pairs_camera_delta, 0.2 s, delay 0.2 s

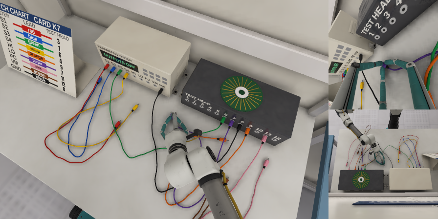R 37 32 771, -3 -48 88, 3 88 48, 8, tips 0 -7 199, 11 5 199, -11 5 199. Base. Camera 724, 0 -45 -89

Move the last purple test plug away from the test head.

position x=+0 y=+3 z=+7 rotation rx=+0.0 ry=+0.2 rz=+0.4 grip=-8 thumb thumb_x=+0 thumb_y=+0 thumb_z=-1 index index_x=-11 index_y=-2 index_z=-3 middle middle_x=+12 middle_y=-3 middle_z=-4 | base forward=+0 left=+0 turn_left=+0.0
